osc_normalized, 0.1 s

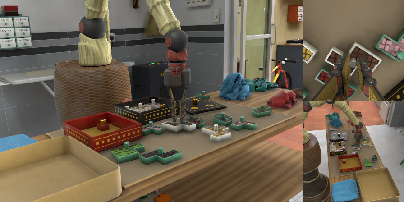R 599 -244 64, -1 1 -100, -95 -32 0, 13. Base. Camera 1042 -1245 398, -47 85 -24, 88 47 -4

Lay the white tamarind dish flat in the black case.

[-0.001, 0.002, 0.058, 0.000, 0.000, 0.000, 1.00, 0.000, 0.000, 0.000]
